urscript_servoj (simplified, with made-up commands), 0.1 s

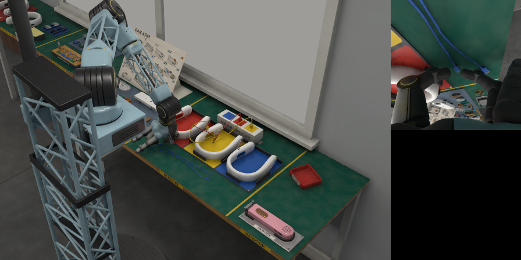R joints -53 83 -38 130 -50 -67 -68, 451 161 20, 7 34 -94, -93 37 6, 21, tips 0 -23 158, 30 123 159, 0 21 160, -30 124 158. Torso joints 698. Base. Camera -637 -1230 1489, 54 57 -62, 73 -68 0
servoj([-0.9331, 1.4493, -0.6575, 2.2709, -0.8750, -1.1714, -1.1832])
rq_move(221)
set_thumb([0.000, -0.023, 0.158])
set_index([0.030, 0.123, 0.159])
set_middle([0.000, 0.021, 0.160])
set_ring([-0.030, 0.124, 0.158])
set_torso([0.698])
set_base([0.000, 0.000, 0.0000])

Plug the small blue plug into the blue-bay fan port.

servoj([-0.9377, 1.4568, -0.6525, 2.2631, -0.8664, -1.1691, -1.1790])
set_thumb([0.000, -0.024, 0.157])
set_index([0.030, 0.126, 0.156])
set_middle([0.000, 0.020, 0.160])
set_ring([-0.030, 0.126, 0.157])
set_base([0.000, 0.000, 0.0004])
